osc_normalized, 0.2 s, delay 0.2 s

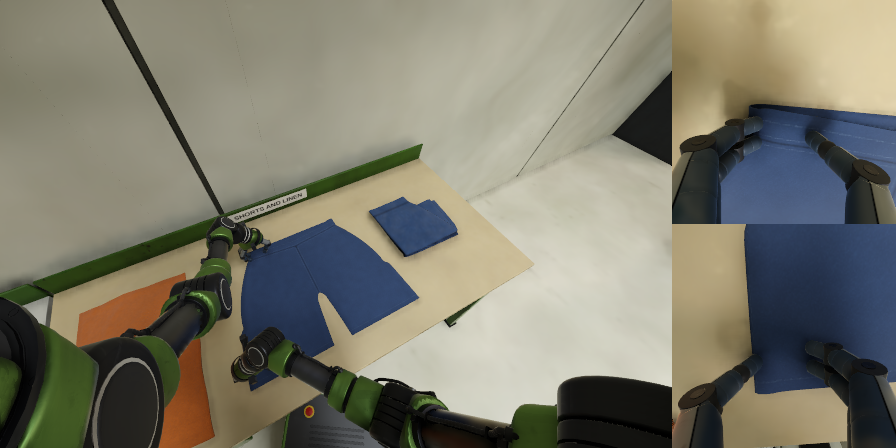R 227 257 838, 8 4 -100, 53 -85 1, 46, tips 0 -32 146, 12 31 147, -12 31 146. L 635 367 839, 7 5 -100, 53 -85 -1, 46, tips 0 32 145, 12 -31 146, -12 -31 146. Base. Head 4 53. Camera 104 6 1769, 60 5 -80, 8 -100 0

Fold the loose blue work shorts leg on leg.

[0.007, -0.008, 0.007, 0.000, 0.000, 0.000, 0.44, 0.000, 0.011, 0.000, 0.000, -0.009, 0.000, 0.000, 0.000, 0.000, 0.006, -0.008, 0.008, 0.000, 0.000, 0.000, 0.42, 0.000, -0.007, 0.000, 0.000, 0.009, -0.001, 0.000, 0.000, 0.000, 0.000, 0.000, 0.000, 0.000, 0.000]
